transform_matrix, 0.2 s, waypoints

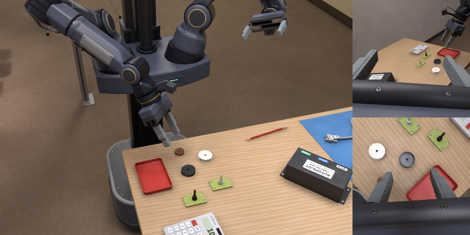R 571 -58 129, 40 35 -85, 78 -61 11, 61. L 362 315 312, 78 -62 -7, -60 -73 -33, 110. Camera 1400 -280 867, -76 22 -61, 28 96 0
right matrix: 0.477 0.784 0.397 0.571 0.710 -0.610 0.353 -0.058 0.519 0.113 -0.847 0.129; gripper: 0.061
left matrix: -0.150 -0.604 0.783 0.362 -0.300 -0.727 -0.618 0.315 0.942 -0.328 -0.072 0.312; gripper: 0.110

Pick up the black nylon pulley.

right matrix: 0.543 0.790 0.286 0.592 0.735 -0.612 0.294 -0.034 0.407 0.051 -0.912 0.097; gripper: 0.062
left matrix: -0.153 -0.604 0.783 0.362 -0.300 -0.726 -0.619 0.315 0.942 -0.329 -0.070 0.312
